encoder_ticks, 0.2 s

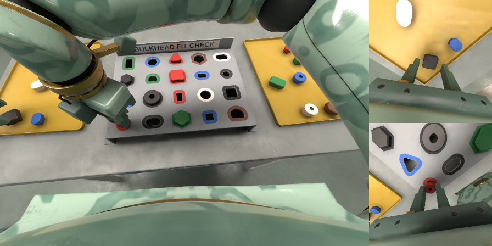R joints 112 -13 -84 98 -120 113 101, 331 135 74, 0 1 -100, -45 -89 -1, 24. L joints 106 95 -85 124 134 -118 11, 377 441 47, -1 0 -100, -84 -54 1, 50. Torso joints 198. Base. Head -2 66. Camera 190 -2 357, 41 -2 -91, -4 -100 0
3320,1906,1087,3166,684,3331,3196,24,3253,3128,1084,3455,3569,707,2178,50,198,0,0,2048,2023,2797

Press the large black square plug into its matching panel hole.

3308,1905,1077,3169,676,3322,3204,0,3238,3130,1067,3457,3530,748,2154,50,198,0,0,2048,2023,2797
